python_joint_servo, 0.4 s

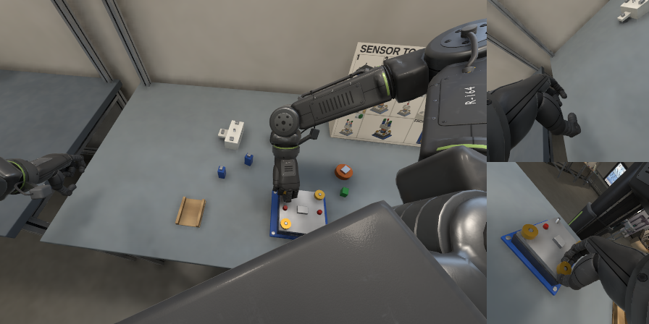R joints 101 57 -134 120 117 -68 -115, 292 -230 63, 0 0 -100, -95 32 0, 20, tips 13 23 104, 20 55 105, 5 55 105, -8 34 53, -17 33 47. L joints 107 70 -125 118 63 -38 38, 492 257 132, 0 0 -100, -92 40 0, 20, tips 14 -17 90, 14 -62 92, 5 -36 62, -8 -34 55, -18 -32 50. Torso joints 745. Base. Head -23 57. Camera 118 -27 581, 50 -21 -84, -39 -92 0
right.servo_j([1.770, 0.995, -2.333, 2.099, 2.041, -1.194, -2.016])
right.gripper.move(0.020)
right.move_thumb(0.013, 0.023, 0.104)
right.move_index(0.020, 0.055, 0.105)
right.move_middle(0.005, 0.055, 0.105)
right.move_ring(-0.008, 0.034, 0.053)
right.move_little(-0.017, 0.033, 0.047)
left.servo_j([1.870, 1.217, -2.177, 2.067, 1.099, -0.671, 0.664])
left.gripper.move(0.020)
left.move_thumb(0.014, -0.017, 0.090)
left.move_index(0.014, -0.062, 0.092)
left.move_middle(0.005, -0.036, 0.062)
left.move_ring(-0.008, -0.034, 0.055)
left.move_little(-0.018, -0.032, 0.050)
torso.move(0.745)
base.move(0.000, 0.000, 0.000)
head.move(-0.399, 0.998)

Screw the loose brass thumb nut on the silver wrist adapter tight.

right.servo_j([1.608, 1.400, -2.161, 2.229, 1.912, -0.861, -1.340])
right.gripper.move(0.004)
right.move_thumb(0.015, 0.042, 0.098)
right.move_index(0.019, 0.045, 0.102)
right.move_middle(0.004, 0.045, 0.101)
right.move_ring(-0.008, 0.034, 0.050)
right.move_little(-0.017, 0.033, 0.045)
left.servo_j([1.857, 1.218, -2.163, 2.066, 1.099, -0.675, 0.661])
left.move_thumb(0.014, -0.016, 0.091)
left.move_index(0.015, -0.062, 0.091)
left.move_ring(-0.009, -0.034, 0.055)
left.move_little(-0.017, -0.032, 0.049)
